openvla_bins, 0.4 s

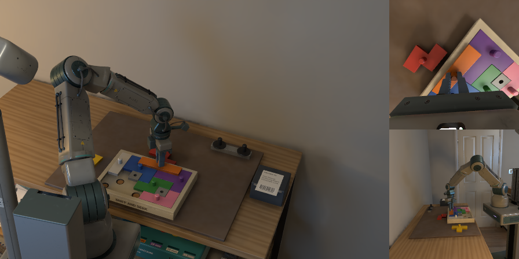R -124 116 1993, -5 80 59, 37 57 -74, 15. Base. Camera 1363, 6 -80 -59

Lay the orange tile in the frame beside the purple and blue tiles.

128 133 132 128 128 128 20 128 128 128
